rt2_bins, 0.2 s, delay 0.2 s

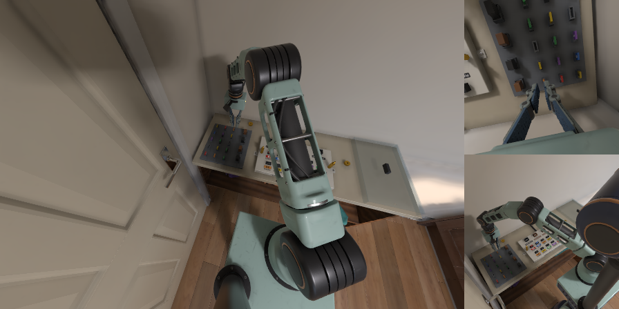R 569 311 77, -1 0 -100, -5 100 0, 14. Base. Camera -13 155 702, 52 15 -84, 28 -96 0

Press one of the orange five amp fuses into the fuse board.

0 128 128 128 128 128 128 229 128 128 128
